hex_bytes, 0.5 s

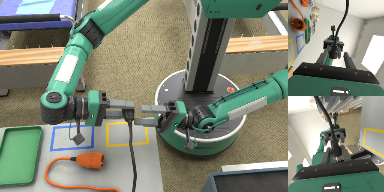R -43 640 458, 95 27 16, -27 96 -3, 36. L -5 645 442, -94 -31 -14, 31 -95 4, 54. Camera 802, 0 78 62, 100 0 0

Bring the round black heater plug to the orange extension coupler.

7FC8077FB80F8007E7C3380E7CD8738077C57CC822
